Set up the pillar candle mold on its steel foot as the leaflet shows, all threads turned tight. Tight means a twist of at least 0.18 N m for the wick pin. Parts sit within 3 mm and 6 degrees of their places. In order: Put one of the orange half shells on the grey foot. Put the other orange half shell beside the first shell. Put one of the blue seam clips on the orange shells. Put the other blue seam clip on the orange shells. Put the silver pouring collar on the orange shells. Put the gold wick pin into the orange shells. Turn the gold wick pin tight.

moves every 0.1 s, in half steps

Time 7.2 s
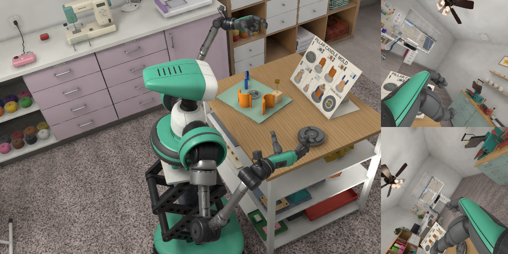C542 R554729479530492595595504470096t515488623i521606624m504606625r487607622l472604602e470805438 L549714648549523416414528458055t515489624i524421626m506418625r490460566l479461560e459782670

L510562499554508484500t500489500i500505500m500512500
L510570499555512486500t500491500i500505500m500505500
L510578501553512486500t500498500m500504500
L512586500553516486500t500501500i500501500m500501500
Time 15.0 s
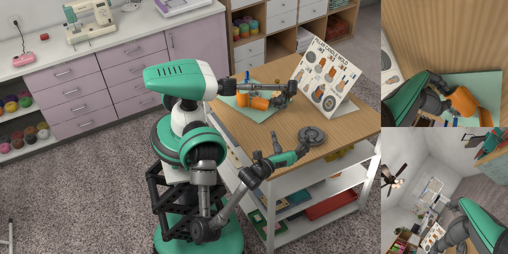C542 R554729479530492595595504470096t515488623i521606624m504606625r487607622l472604602e470805438 L567828646431544558442419492019t515470624i524436625m506436625r490460566l479461560e506785636

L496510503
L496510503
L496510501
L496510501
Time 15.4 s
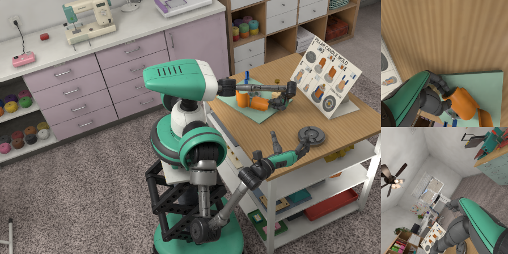C542 R554729479530492595595504470096t515488623i521606624m504606625r487607622l472604602e470805438 L566831647431544558442419492019t515470624i524436625m506436625r490460566l479461560e506786636

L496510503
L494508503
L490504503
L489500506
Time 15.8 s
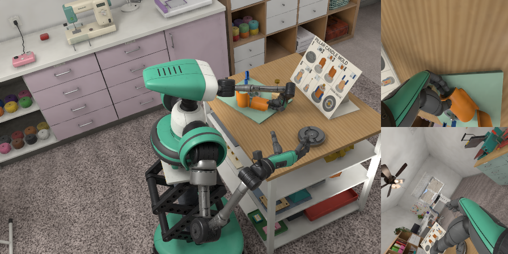C542 R554729479530492595595504470096t515488623i521606624m504606625r487607622l472604602e470805438 L565832647431544558442419492019t515470624i524436625m506436625r490460566l479461560e504787637

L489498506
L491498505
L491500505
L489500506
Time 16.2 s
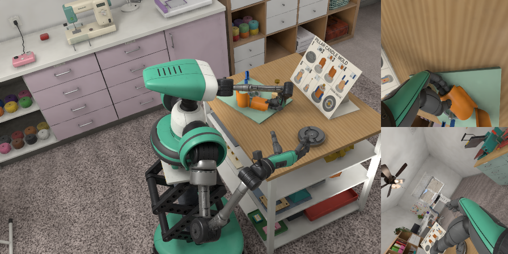C542 R554729479530492595595504470096t515488623i521606624m504606625r487607622l472604602e470805438 L562832649431544558442419492019t515470624i524436625m506436625r490460566l479461560e502788640

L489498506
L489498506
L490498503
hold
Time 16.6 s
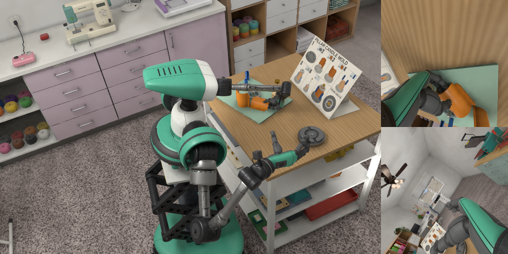C542 R554729479530492595595504470096t515488623i521606624m504606625r487607622l472604602e470805438 L560832650431544558442419492019t515470624i524436625m506436625r490460566l479461560e500789642

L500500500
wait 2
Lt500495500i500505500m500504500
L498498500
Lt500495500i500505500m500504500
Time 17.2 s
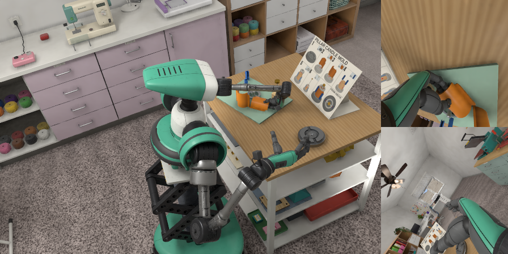C542 R554729479530492595595504470096t515488623i521606624m504606625r487607622l472604602e470805438 L560832650431544558442419492013t515467624i524440625m506439625r490460566l479461560e500789642

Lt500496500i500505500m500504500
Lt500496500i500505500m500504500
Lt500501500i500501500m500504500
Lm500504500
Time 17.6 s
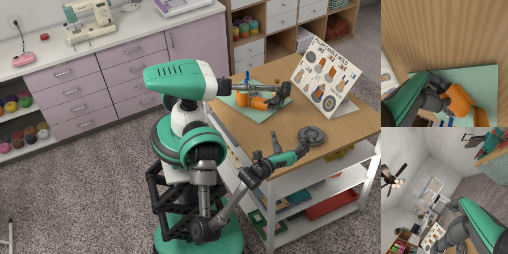C542 R554729479530492595595504470096t515488623i521606624m504606625r487607622l472604602e470805438 L560832650431544558442419492007t515465625i524443626m506443625r490460566l479461560e500789642

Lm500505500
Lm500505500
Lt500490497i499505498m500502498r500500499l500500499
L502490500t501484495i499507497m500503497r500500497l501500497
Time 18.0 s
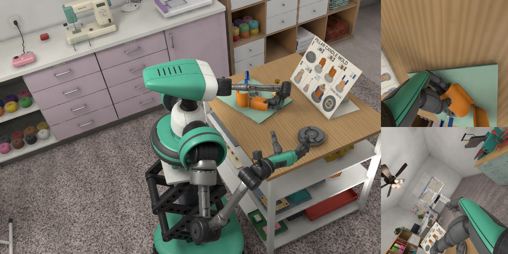C542 R554729479530492595595504470096t515488623i521606624m504606625r487607622l472604602e470805438 L560832650431544558442419492007t515466625i524443625m506446626r490460566l479461560e500789642

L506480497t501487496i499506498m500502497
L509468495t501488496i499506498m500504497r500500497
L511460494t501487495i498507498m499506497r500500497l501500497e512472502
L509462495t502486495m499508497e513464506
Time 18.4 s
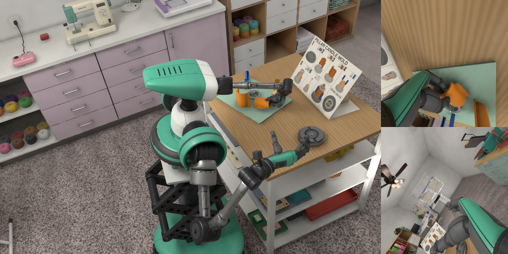C542 R554729479530492595595504470096t515488623i521606624m504606625r487607622l472604602e470805438 L562826649432544558442419492002t515462624i523446624m506445624r490460562l479461556e502785642

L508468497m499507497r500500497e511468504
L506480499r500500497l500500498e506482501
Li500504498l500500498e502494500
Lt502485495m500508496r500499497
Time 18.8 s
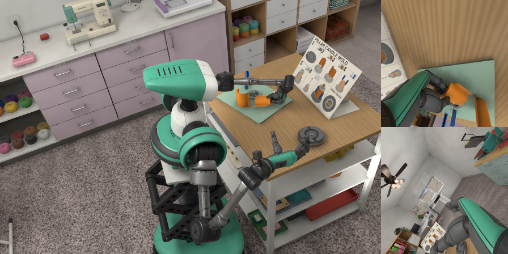C542 R554729479530492595595504470096t515488623i521606624m504606625r487607622l472604602e470805438 L563821648431544558442419492002t515462624i523447624m506445625r491460559l479461553e504781642

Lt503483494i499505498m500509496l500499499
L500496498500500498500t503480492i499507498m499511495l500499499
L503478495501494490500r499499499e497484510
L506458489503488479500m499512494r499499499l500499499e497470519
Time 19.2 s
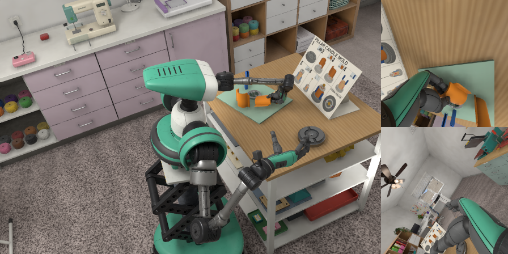C542 R554729479530492595595504470096t515488623i521606624m504606625r487607622l472604602e470805438 L564819648432546557439421491001t515462624i524447625m506445625r490459557l479460552e504780643

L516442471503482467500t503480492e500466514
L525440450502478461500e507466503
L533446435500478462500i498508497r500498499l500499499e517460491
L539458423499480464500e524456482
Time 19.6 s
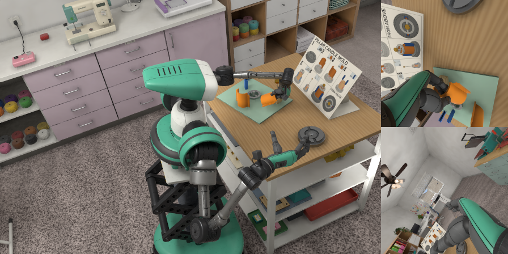C542 R553729479530492595595504470096t515488623i521606624m504606625r487607622l472604602e469805438 L569808638438562548423440480001t516462624i524447625m507446625r490458556l478459551e505772644

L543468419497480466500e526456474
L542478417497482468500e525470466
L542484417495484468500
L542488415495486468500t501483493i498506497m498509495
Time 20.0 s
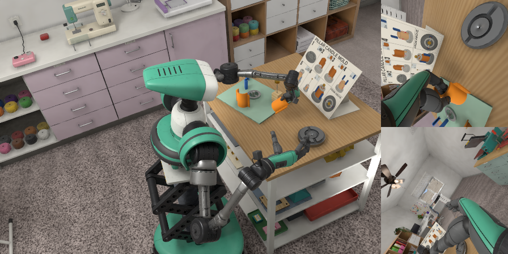C542 R554729479530492595595504470096t515488623i521606624m504606625r487607622l472604602e470805438 L579803619450577539414459469001t516462624i524447625m507446625r490457556l478458551e511765637

L544492415493486469500t501486495i499504498m498507496
L542496415493486469500t501485495i499505498m498508496
L542502415493488467500t501483494i499507498
L540506415491488465500t502480492i498508497m499509495e514504458
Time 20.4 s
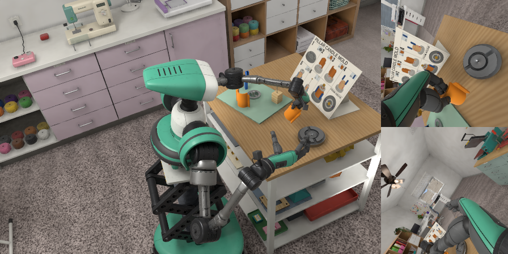C542 R554729479530492595595504470096t515488623i521606624m504606625r487607622l472604602e470805438 L590803600466589530410479461001t516462624i524446625m506446625r490457556l478458551e516766626

L540510417488488461500m500510495
L537512422486488458500t502479491
L527518437486490458500
L518518457486492462500
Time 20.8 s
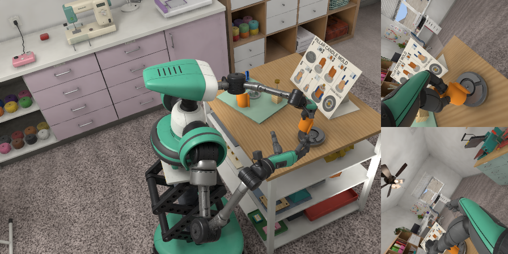C542 R554729479530492595595504470096t515488623i521606624m504606625r487607622l472604602e470805438 L598806583492598519411502454001t516462624i523446625m507446625r490457556l478458551e517770620

L509516476487494470500
L503510492491496479500
L500506498
L498502498499500496500
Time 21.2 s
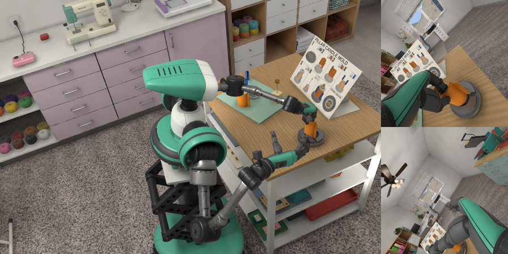C542 R554729479530492595595504470096t515488623i521606624m504606625r487607622l472604602e470805438 L600809580508599513414513451000t516461624i523446625m507446625r490457556l478458551e516774622

hold
L500500502500500500500
Lt501481492m498511494
L500500502498504500500
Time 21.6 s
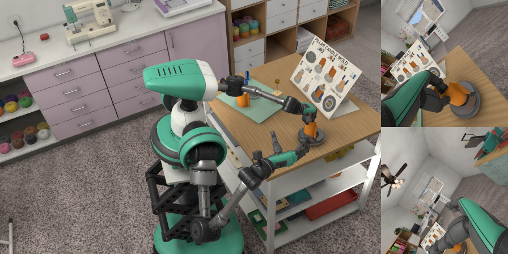C542 R554729479530492595595504470096t515488623i521606624m504606625r487607622l472604602e470805438 L600809580508599513414514451001t516461624i523446625m507446625r490457556l478458551e516774622

L500502502498508500500
L501506504496512499500
L501506504496512499500
L499508504498508498500
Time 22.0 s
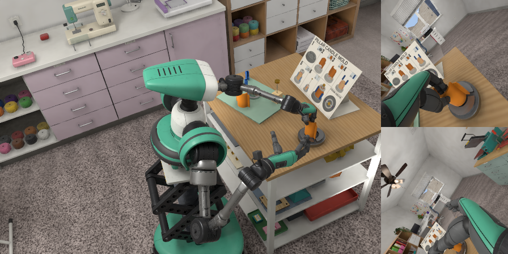C542 R554729479530492595595504470096t515488623i521606624m504606625r487607622l472604602e470805438 L601810580510599510411513457001t515462624i523446625m506446624r490457556l478458551e514776626

L500510500498504500500
L500512498
L498510500
L496512501
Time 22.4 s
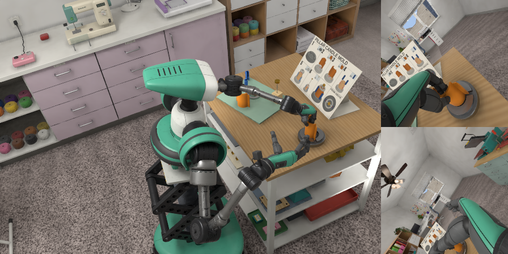C542 R553729479530492595595504470096t515488623i521606624m504606625r487607622l472604602e470805438 L601812580510599509410513459001t515462624i523446625m506447624r490457556l478458551e514777626

L500498502
Lm500509496
hold
hold
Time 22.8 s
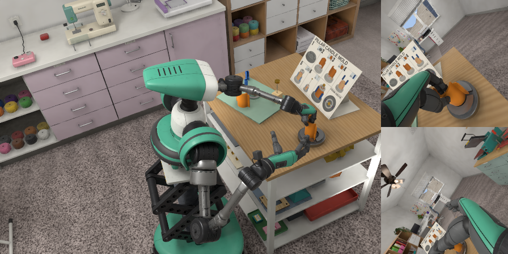C542 R554729479530492595595504470096t515488623i521606624m504606625r487607622l472604602e470805438 L601812580510599509410513458001t516462624i523446625m506446624r490457556l478458551e514777626

hold
hold
L500492502
L500486502
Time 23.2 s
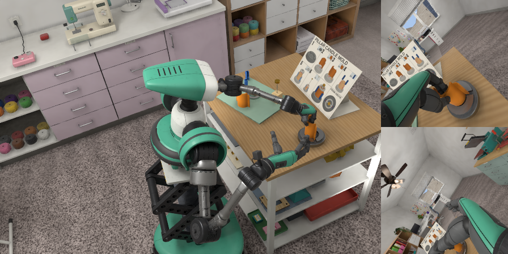C542 R554729479530492595595504470096t515488623i521606624m504606625r487607622l472604602e470805438 L601812580510599509410513458001t516462624i523446625m507446625r490457556l478458551e514777626

Lm499510494
hold
hold
L498502498
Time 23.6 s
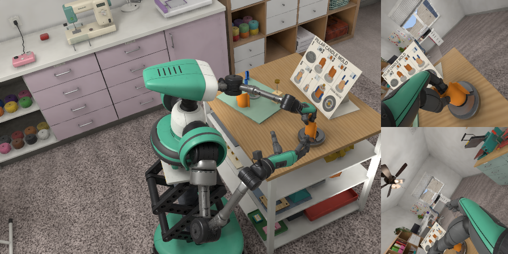C542 R554729479530492595595504470096t515488623i521606624m504606625r487607622l472604602e470805438 L601810580510599509410513458001t516462624i523446625m507446624r490457556l478458551e514776626

L497506496500502498500
L500508498
L500508500
L498510500
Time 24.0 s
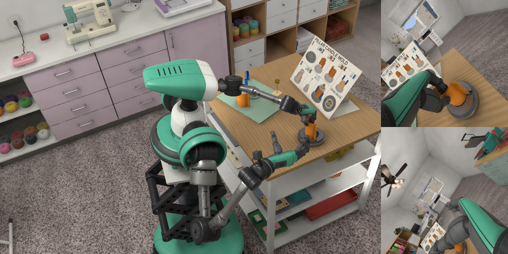C542 R554729479530492595595504470096t515488623i521606624m504606625r487607622l472604602e470805438 L601812580511599509410513459001t516462624i523446625m507446624r490457556l478458551e513777627

L498510500
L498510500
L498508500
hold
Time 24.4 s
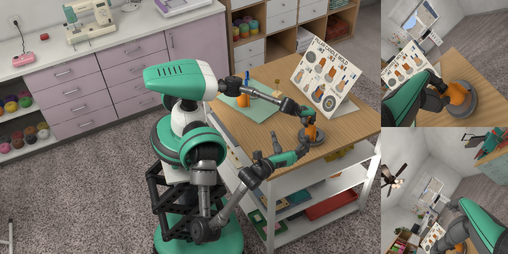C542 R554729479530492595595504470096t515488623i521606624m504606625r487607622l472604602e470805438 L600814580511599509410513459001t516462624i523446625m507446624r490457556l478458551e513778627

hold
Lt500482493i499507497m498510495
L500504500t500492497i500503499m499504498
Lt500501500i500499500m501500500
L500500500t500501500m501499500
L500486500t500501500i500498500m500498500
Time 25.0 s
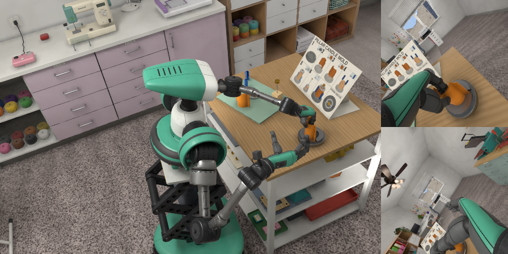C542 R553729479530492595595504470096t515488623i521606624m504606625r487607622l472604602e470805438 L600814580511599509410513459004t516464624i523445625m508445624r490457556l478458551e513778627

L500470500500504500500t500502500i500498500m500498500
L496464503501516496500t500503500i500496500m500496500
L489466510503530492500t500510500i500490500m500490500r500502504l500501504
L475470524504544489500t500514500i500486500m499485500r500501504l500501503e466492574
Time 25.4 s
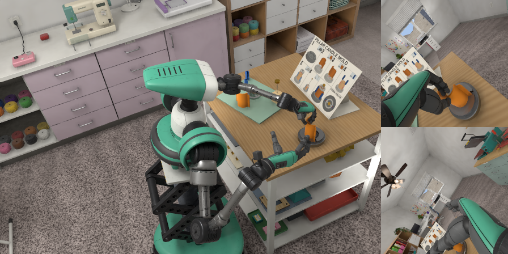C542 R554729479530492595595504470096t515488623i521606624m504606625r487607622l472604602e470805438 L599807581515599508406517470012t516467624i523440625m508440624r490457556l478459551e511777632

L463474538507552491500t500511500r500502507l501502506
L449476552507554493500i501493500m499493501r500501504l500501503
L439480564509556495500r500500504
L430484571510554497500r500500502l500500502
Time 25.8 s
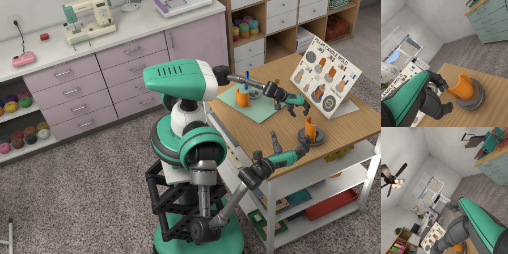C542 R554729479530492595595504470096t515488623i521606624m504606625r487607622l472604602e470805438 L589802591524597507403524510035t516478624i524428625m506428625r490459563l478460556e497775653

L426490576510550499500r500500502
L427492578510546501500r500500502e396470574
L428496577508544503500r500500502l501500502
L428496577509542505500r500501501
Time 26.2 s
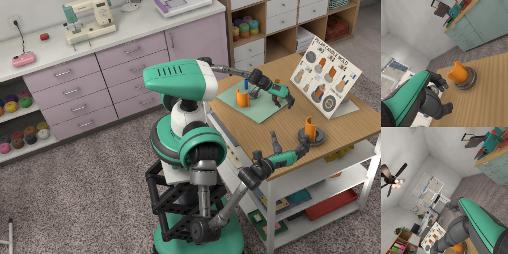C542 R554729479530492595595504470096t515488623i521606624m504606625r487607622l472604602e470805438 L574800607528596506414522545035t515478624i524428625m506428625r490459565l478461558e474770669

L428498577509542507500r500501501
L428502577510542511500
L429504579510542511500
L429504579508542513500
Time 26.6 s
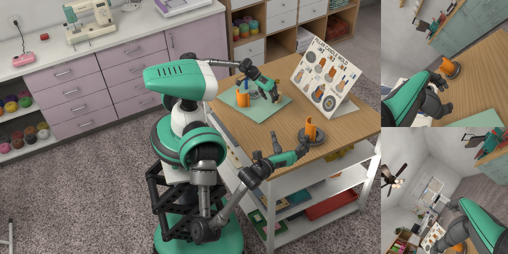C542 R553729479530492595595504470096t515488623i521606624m504606625r487607622l472604602e470805438 L558800624525597505431514571035t515478624i524428625m506428625r490460566l479461560e455765674

L429506579508542515500
L430508577506544515500
L430510575505548519500
L434512572505550521500
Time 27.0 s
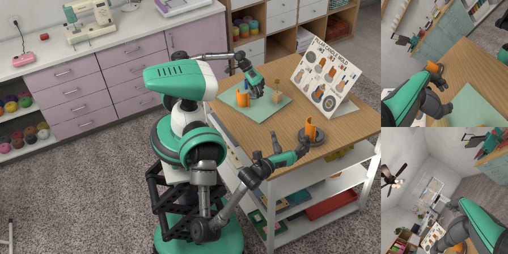C542 R553729479530492595595504470096t515488623i521606624m504606625r487607622l472604602e470805438 L542802640516599504457503590035t515478624i524428625m506428625r490460566l479461560e445762675

L439514568506552525500
L448514560504552528500
L459514549500550530500
L473514534498546529500e558512496
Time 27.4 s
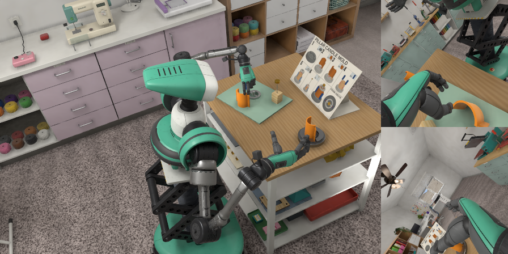C542 R553729479530492595595504470096t515488623i521606624m504606625r487607622l472604602e470805438 L530805653500600503494497600035t515478624i524428625m506428625r490460566l479461560e450764675

L485514520498540527500
L494510511499530522500
L497508505500522516500
L498504502499512510500
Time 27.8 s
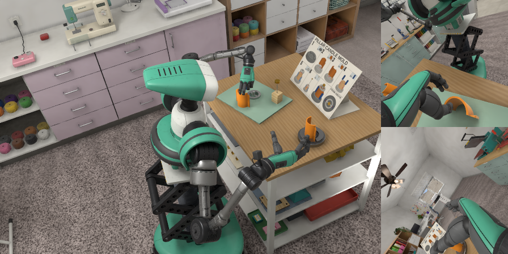C542 R554729479530492595595504470096t515488623i521606624m504606625r487607622l472604602e470805438 L527808656485599503518499598035t515478624i524428625m506428625r490460566l479461560e461766673

L500502500501504504500
hold
hold
L500512500t500498500i500502500m500503500
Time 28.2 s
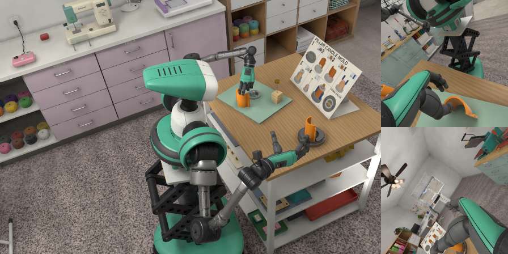C542 R554729479530492595595504470096t515488623i521606624m504606625r487607622l472604602e470805438 L527808656484599504520499598035t515478624i524428625m506428625r490460566l479461560e462767673

L498526500498498500500t500496500i500504500m500505500
L498532500m500505500
L498530502t499497500i500504500m500505500
L500528500t499497500i500504500m500505500
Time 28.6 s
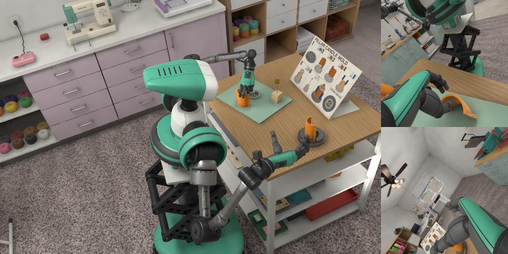C542 R554729479530492595595504470096t515488623i521606624m504606625r487607622l472604602e470805438 L527814656483599503519500598027t515475624i524432625m506434625r490460566l479461560e462768673

L500522500t500497500i500504500m500505500
L500512500t500497500i500504500m500505500
Lt500497500i500504500m500505500
Lt500497500i500504500m500505500
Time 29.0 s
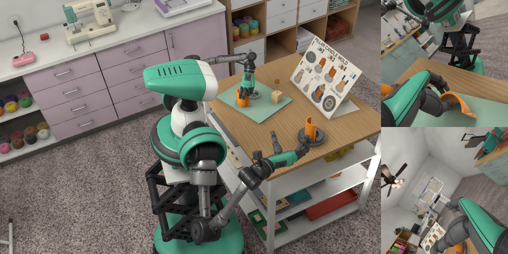C542 R554729479530492595595504470096t515488623i521606624m504606625r487607622l472604602e470805438 L527817656483599503519500598018t515471624i524437625m506440626r490460566l479461560e462769673

Lt500496500i500504500m500505500
Lt500496500i500504500m500506500
Lt500496500i500504500m500506500
Lt500496500i500505500m500505499
